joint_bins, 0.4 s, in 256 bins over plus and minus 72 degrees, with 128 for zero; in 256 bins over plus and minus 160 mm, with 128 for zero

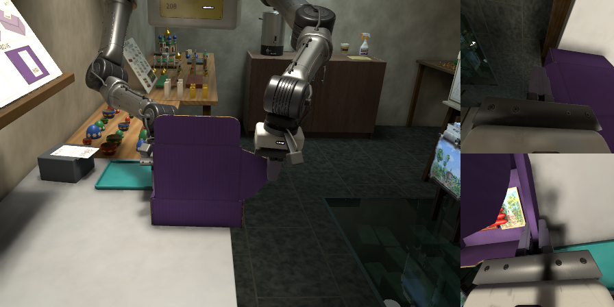R joints 34 4 -57 69 16 -72 45, 541 13 876, 34 5 -94, 12 -99 0, 9. L joints 69 27 -86 43 88 -78 22, 648 299 989, -13 -8 -99, 12 -99 7, 0. Torso joints 529. Base. Camera 1405 285 1340, -92 -10 -38, -12 99 4

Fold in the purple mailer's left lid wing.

128 128 128 128 128 128 128 0 125 143 122 161 124 141 147 0 128 128 128 128
